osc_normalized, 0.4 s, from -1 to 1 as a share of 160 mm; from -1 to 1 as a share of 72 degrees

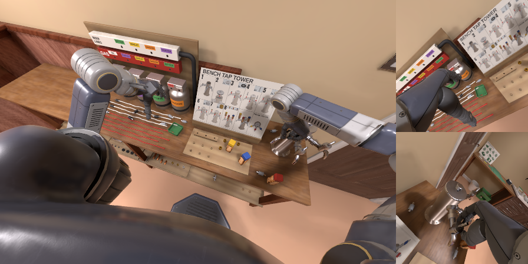R 515 -249 1001, 0 0 -100, 8 -100 0, 10, tips 1 36 121, 24 62 126, 6 60 124, -10 42 57, -22 42 51. L 381 295 1131, 0 0 -100, -100 0 0, 96, tips 15 12 123, 21 -106 124, 4 -106 125, -13 -107 122, -28 -104 102. Base. Camera 96 23 1507, 50 18 -85, 33 -94 0

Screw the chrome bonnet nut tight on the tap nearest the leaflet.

[0.004, 0.005, 0.021, 0.000, 0.000, 0.000, 0.12, 0.025, -0.095, 0.001, 0.003, 0.072, 0.002, 0.000, 0.055, 0.000, 0.001, -0.005, 0.028, 0.005, -0.012, 0.029, 0.005, 0.006, -0.003, 0.000, 0.000, 0.000, -1.00, 0.000, 0.000, 0.000, 0.000, 0.000, 0.000, 0.000, 0.000, 0.000, 0.000, 0.000, 0.000, 0.000, 0.000, 0.000, 0.003, 0.001, 0.001]
